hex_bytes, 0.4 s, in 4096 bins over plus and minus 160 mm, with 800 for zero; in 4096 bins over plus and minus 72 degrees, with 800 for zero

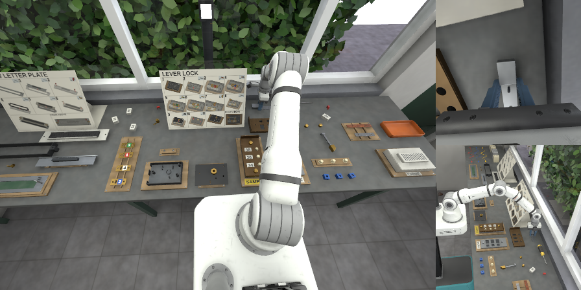R 252 728 749, 0 100 1, 7 -1 100, 29. Base. Camera 742, 0 84 54, 100 0 0

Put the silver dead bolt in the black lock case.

8007F978880F7FE800FFF800800800
